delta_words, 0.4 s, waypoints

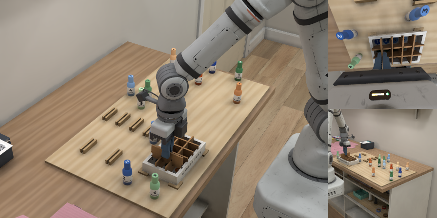R 33 815 958, -2 100 1, 51 0 86, 3. Camera 894, 2 58 82, 100 -3 0

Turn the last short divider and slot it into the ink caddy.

R down 8 tipaway 1 tipleft 2 close 3
